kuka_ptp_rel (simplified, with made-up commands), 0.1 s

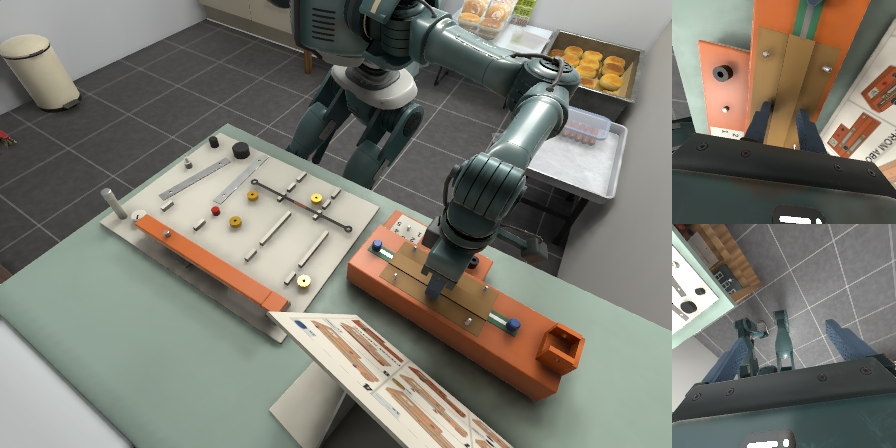R joints 147 49 -116 110 -50 97 -125, 357 -214 268, 0 0 -100, 0 -100 0, 110. L joints 79 93 -74 80 -91 95 -89, 342 627 75, 1 1 -100, 97 25 1, 37. Torso joints 253. Base. Camera 649 726 561, -41 -46 -79, -77 64 2

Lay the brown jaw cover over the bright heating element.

L: PTP_REL {A1 0.59, A2 -0.35, A3 1.18, A4 1.59, A5 -0.16, A6 1.90, A7 0.40}
